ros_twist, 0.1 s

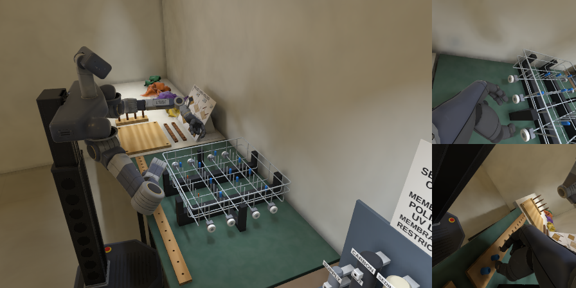R 247 -32 45, 14 17 -97, -47 88 8, 10, tips 15 29 124, 15 65 125, 6 43 74, -10 40 66, -21 39 59. L 537 251 172, -16 -87 -47, -90 -6 43, 46, tips 14 -16 124, 23 -77 125, 6 -78 125, -10 -40 66, -22 -39 59. Base. Camera 264 -1349 986, 21 85 -48, 97 -23 0

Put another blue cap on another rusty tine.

right_twist: {linear: {x: -0.002, y: 0.000, z: -0.045}, angular: {x: 0.00, y: 0.00, z: 0.00}}
right_gripper: {position: 0.005}
right_thumb: {thumb_x: 0.000, thumb_y: 0.026, thumb_z: 0.000}
right_index: {index_x: 0.002, index_y: -0.021, index_z: 0.000}
right_middle: {middle_x: 0.000, middle_y: 0.000, middle_z: 0.000}
right_ring: {ring_x: 0.000, ring_y: 0.000, ring_z: 0.000}
right_little: {little_x: 0.000, little_y: 0.000, little_z: 0.000}
left_twist: {linear: {x: 0.000, y: 0.000, z: 0.000}, angular: {x: 0.00, y: 0.00, z: 0.00}}
left_gripper: {position: 0.046}
left_thumb: {thumb_x: 0.000, thumb_y: 0.000, thumb_z: 0.000}
left_index: {index_x: 0.000, index_y: 0.000, index_z: 0.000}
left_middle: {middle_x: 0.000, middle_y: 0.000, middle_z: 0.000}
left_ring: {ring_x: 0.000, ring_y: 0.000, ring_z: 0.000}
left_little: {little_x: 0.000, little_y: 0.000, little_z: 0.000}
cmd_vel: {linear: {x: 0.000, y: 0.000}, angular: {z: 0.00}}
